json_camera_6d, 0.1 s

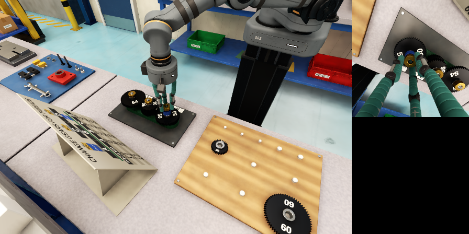R -38 -46 718, 4 66 75, -74 52 -43, 31. Base. Camera 1436, -5 -66 -75
{"arm": {"position": [-0.038, -0.046, 0.718], "rotation": [0.677, 0.534, -0.507, -0.735, 0.525, -0.429], "gripper": 0.031}, "base": [0.000, 0.000, 0.000]}

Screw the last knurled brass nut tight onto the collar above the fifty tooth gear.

{"arm": {"position": [-0.037, -0.045, 0.720], "rotation": [0.279, 0.716, -0.640, -0.960, 0.233, -0.157], "gripper": 0.022}, "base": [0.000, 0.000, 0.000]}
